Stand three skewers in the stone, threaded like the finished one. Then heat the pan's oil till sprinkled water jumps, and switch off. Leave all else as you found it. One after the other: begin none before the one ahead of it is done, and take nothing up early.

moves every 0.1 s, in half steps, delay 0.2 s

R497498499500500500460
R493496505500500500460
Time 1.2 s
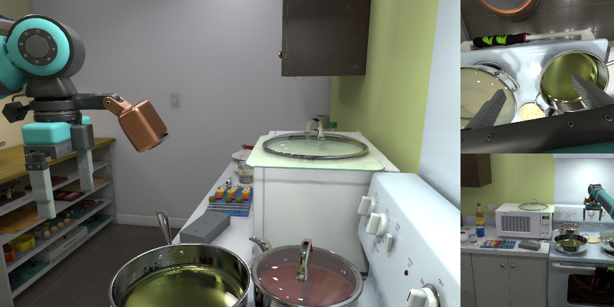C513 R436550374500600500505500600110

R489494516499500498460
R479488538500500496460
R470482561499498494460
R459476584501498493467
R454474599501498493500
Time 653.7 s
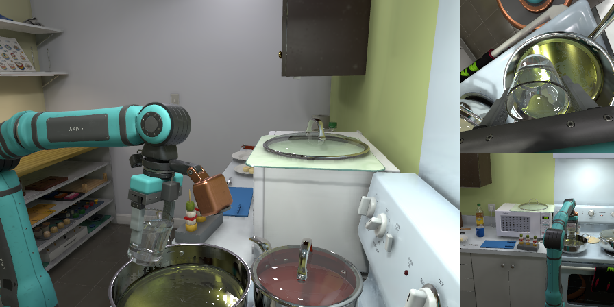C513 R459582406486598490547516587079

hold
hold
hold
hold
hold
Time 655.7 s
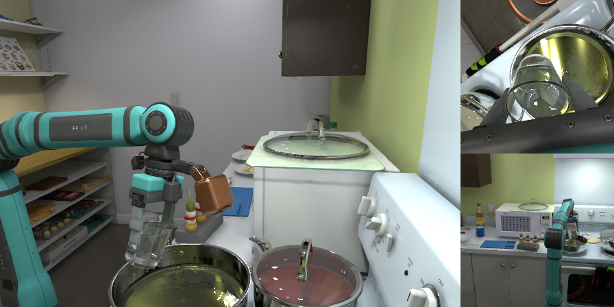C513 R459582403481596480545526585079

R498494486486500508500
R498494486488500508500
R498494490492500506500
R498494495495500504500
hold
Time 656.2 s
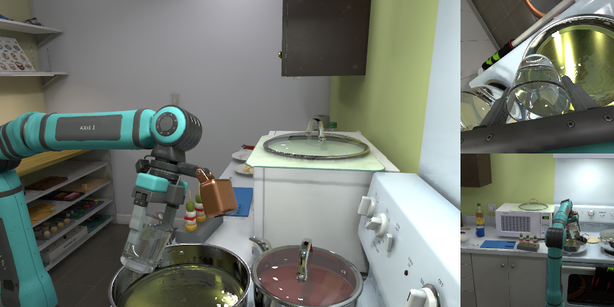C513 R459581398474591469543540581079

R498494501498500501500
hold
R498496501
hold
hold
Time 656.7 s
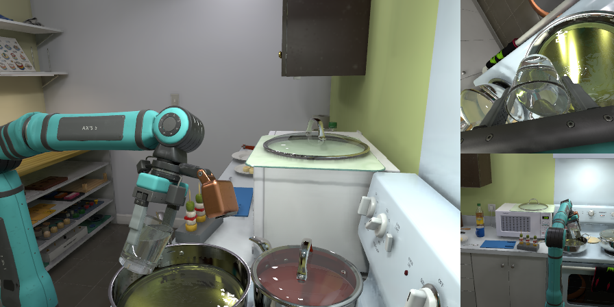C513 R459581398473591467542542581079

hold
hold
hold
hold
R498496501497498503500
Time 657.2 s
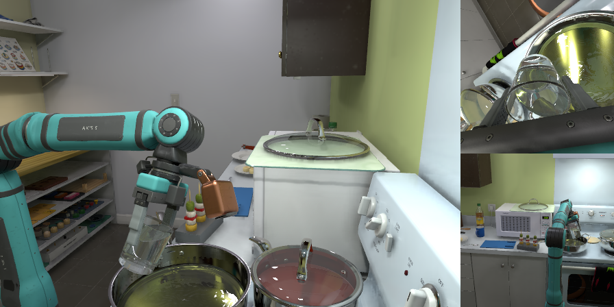C513 R459581398473591467542542581079

R497496499494498507500
R497496499493500510500
R496494500493500510500
hold
hold
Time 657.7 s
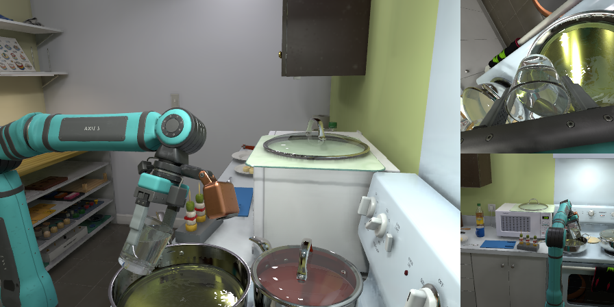C513 R459581397470588465540546580079

hold
hold
R498496501499500503500
hold
hold
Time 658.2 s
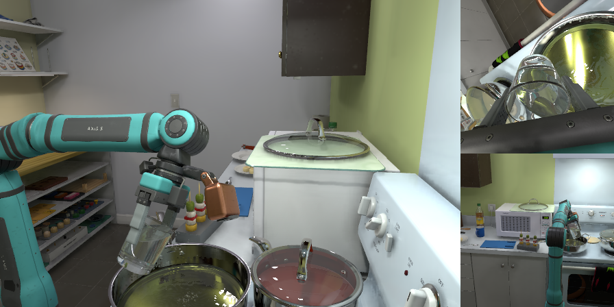C513 R458581397468587463539547579079

hold
R498494501498500501500
R499496503499500498500
R501496502505500491500
R502496504510500483500
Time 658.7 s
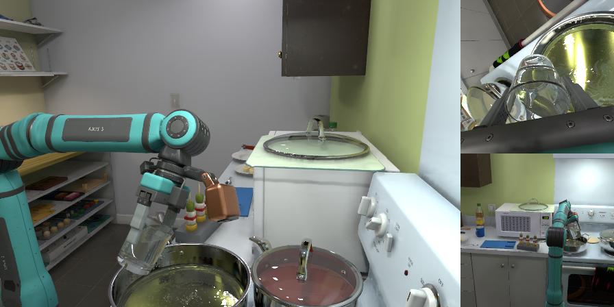C513 R458581397467587463538548579079

R501496502509500485500
hold
hold
R498496501500500500500
R496494502
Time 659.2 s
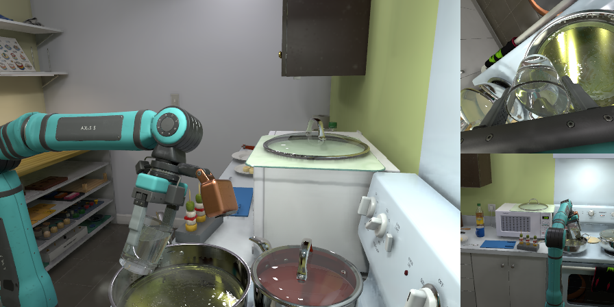C513 R459582398475591467542541581079

hold
hold
hold
hold
R498494501502500499500
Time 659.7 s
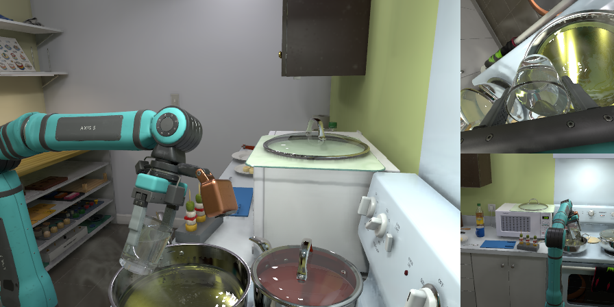C513 R459581398475591467542541581079

R499492503503500497500
R499490503505500491500
R499488503506500489500
R499484503510500483500
R502480504513500479500
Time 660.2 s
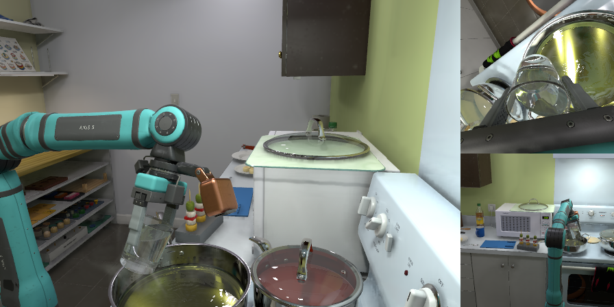C513 R459581398477592469543538582079

R503478503515500474500
R503474503516500473500
R502474505517500470500
R502472510517500470500
R500472529516498473500
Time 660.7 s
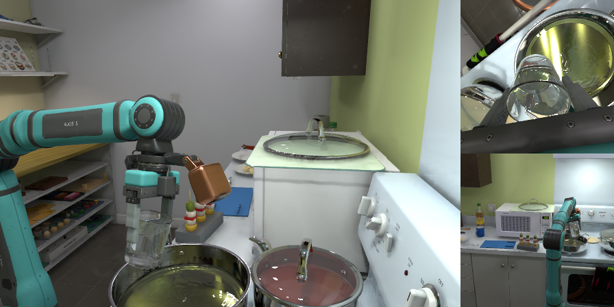C513 R460577398495598480549520585079

R498472554515496476500
R494476586512492482500
R492482611507488490500
R490486625503486497500
R490488629500486500500
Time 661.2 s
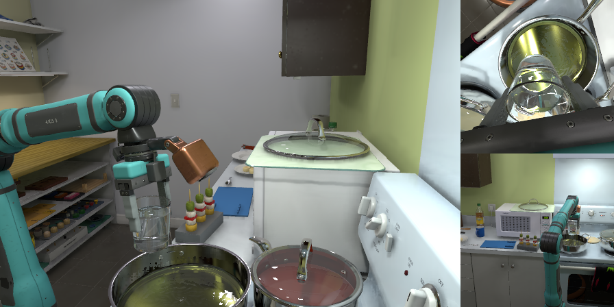C513 R460572409514599492548501588079

R490488629500486500500
R490488629500486500500
R490488629502486499500
R489488628503486501500
R489488628503486501500
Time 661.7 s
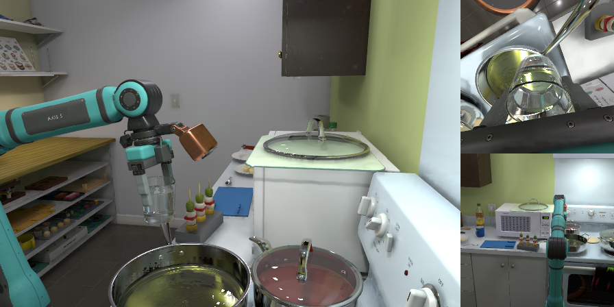C513 R458571434515599493539501592079

R489488628501486502500
R490488629500486500500
R490488629502486499500
R490488629502486499500
R490490629503486501500
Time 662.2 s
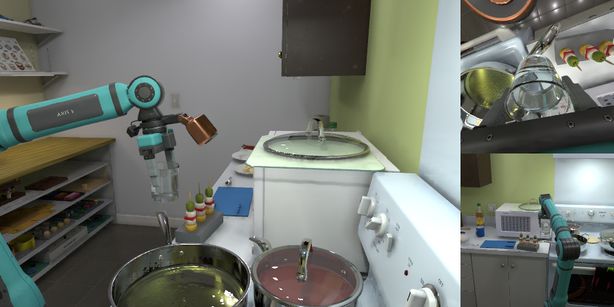C513 R456569466515599495528501596079

R490490629501486502500
R492490630500486500500
R499492630500486500500
R505496629500486500500
R513500628501486502500
